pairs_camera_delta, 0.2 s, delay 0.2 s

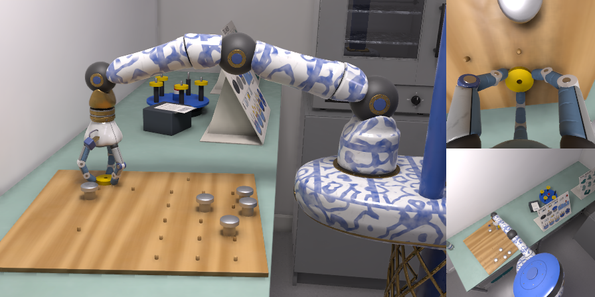R -295 71 1369, -3 95 31, -79 -21 58, 44, tips 0 -32 145, 25 15 145, -25 15 145. Base. Camera 530, 2 -95 -32

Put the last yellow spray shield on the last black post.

position x=+0 y=+2 z=+1 rotation rx=+0.1 ry=+0.0 rz=+0.0 grip=+21 thumb thumb_x=+0 thumb_y=-5 thumb_z=+2 index index_x=+9 index_y=+5 index_z=+3 middle middle_x=-9 middle_y=+5 middle_z=+3 | base forward=+0 left=+0 turn_left=+0.0
